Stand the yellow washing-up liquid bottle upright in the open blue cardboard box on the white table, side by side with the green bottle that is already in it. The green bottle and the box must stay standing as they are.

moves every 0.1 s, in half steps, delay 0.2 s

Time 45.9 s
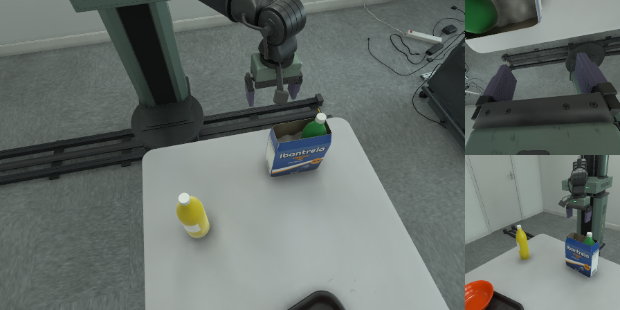C560 R521619361500600500402500481094e504570379

hold
R494500490498500498500
R486500478495498495500
R475500464490496492500
R466498451484496488500
R453494436479494485500
R439492423473492484500
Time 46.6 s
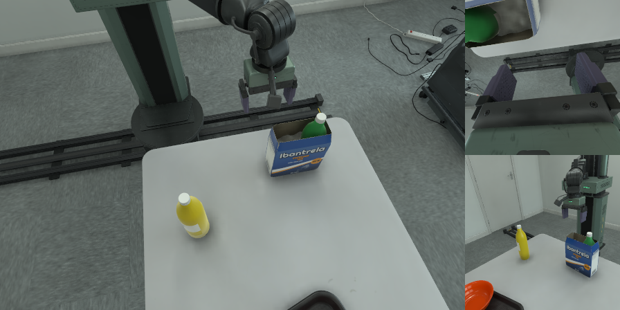C560 R518619355505600494402504479094e500570377

R430488419471494485500
R428484420468494487500
R425480424466494488500
R420476427465494490500
R419474433467494493500
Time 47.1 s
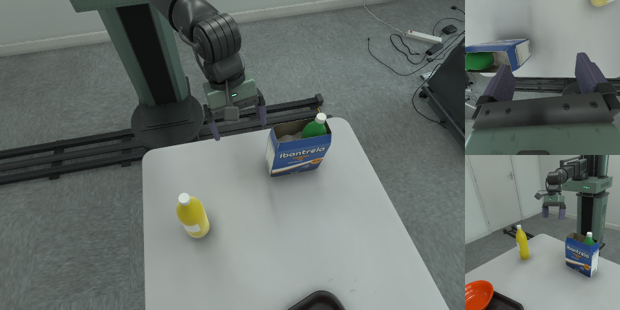C560 R500615334520593470405511470094e479570370

R419472439466496496500
R426472448467498499500
R434474456473498500500
R444478465478500499500
R454482475482500500500
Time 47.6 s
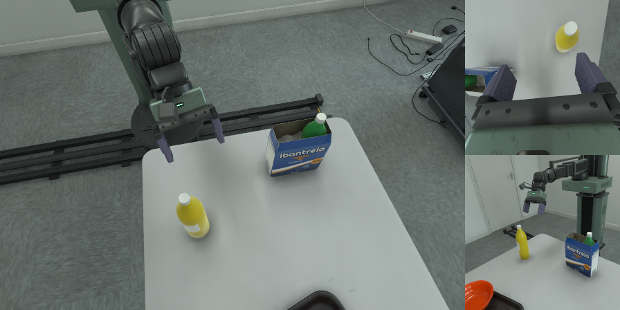C560 R477608316526578443407504463094e454570366

R467486484487500501500
R480492489491500502500
R489496493496500501500
hold
hold
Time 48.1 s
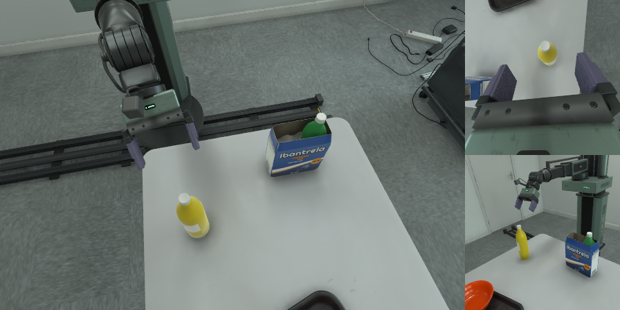C560 R469605311526571435407500463094e447570366

hold
R500504500
R500516500e500516500
R500532500e502532500
R500546500e502540498
R500554500e503544497
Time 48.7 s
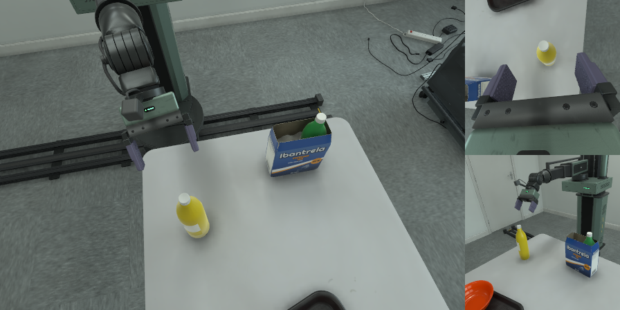C560 R468607311526571435407500463094e446571366

R500556500e503544497
R500552500e502542498
R500550500e502542500
R500550500e502542500
R500548500e502542500
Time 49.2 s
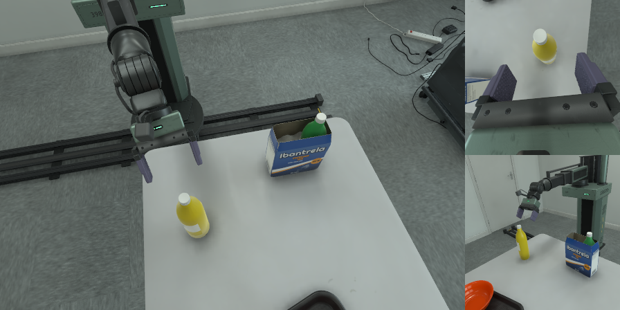C560 R468620311526572436407500463094e447584366

R500540500e499542504
R500528500e499532504
R500510500
hold
hold
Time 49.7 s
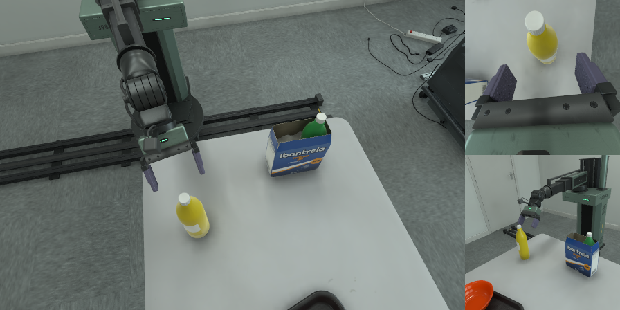C560 R468630311526571435407500463094e446595366

hold
R505496489498500500500
R510494476496500499500
R515492462494500499500
R518490455493500496460
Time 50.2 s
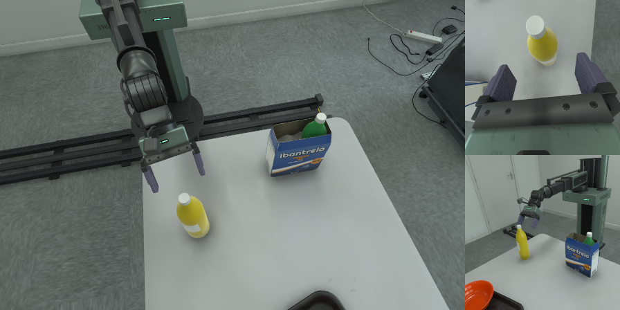C560 R469629309526570434407500463094e447595365

R519490453493500496500
R516492458494500499500
R514496466496500499500
R510498474
R506500483
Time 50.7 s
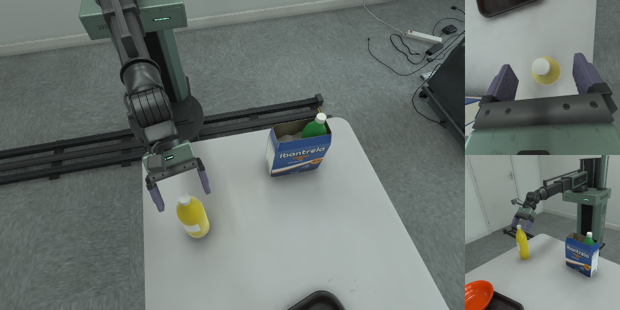C560 R474627298528566430407500463080e451595356

R504500491
hold
R500500498500500500460
R500500500500500500460
R500500500500500500460
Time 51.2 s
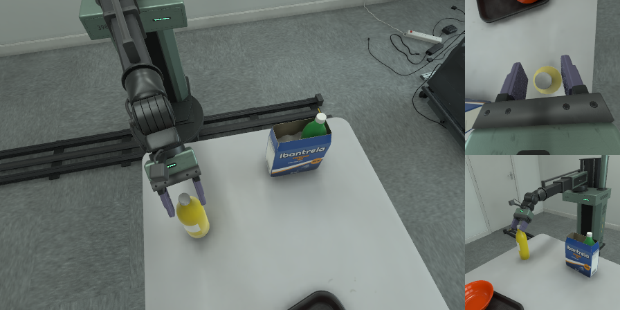C560 R475627294528566430407500463054e452595352

hold
R500500500500500500460
hold
hold
hold
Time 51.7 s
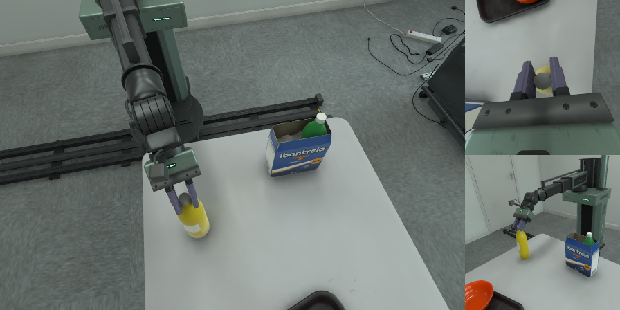C560 R475627294528566430407500463025e452595352

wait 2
R500498500
R500490500e500490500
R500478500e500478500
R500466500e500466500
R500456502e500460502
R500448502e497456505
R500444500e497456505
